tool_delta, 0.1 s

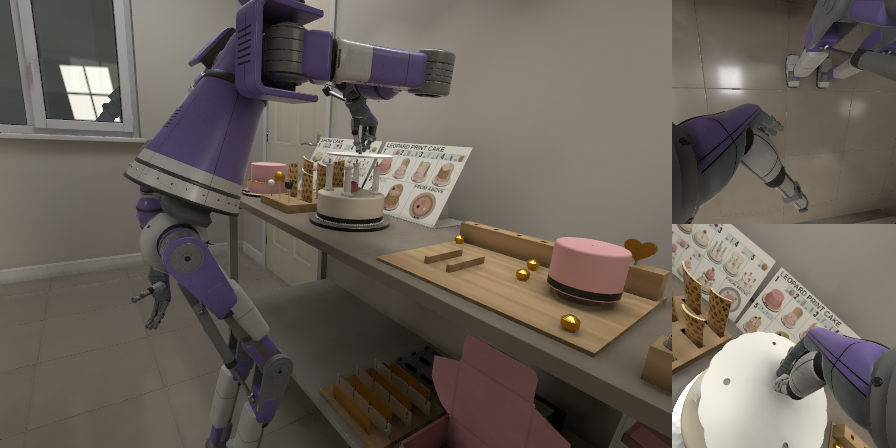R 78 35 1169, -3 100 0, 66 2 75, 4, tips 15 38 124, 21 57 125, 4 55 122, -10 40 65. L -541 545 981, -22 40 -89, -25 -90 -35, 96, tips 15 12 123, 21 -106 124, 4 -106 125, -13 -107 122. Base. Camera 1079, 1 24 97, 100 -6 0

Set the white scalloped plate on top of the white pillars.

R517494507500501500496t501507498i500495499m500496498r500500500 L500500500500500500500
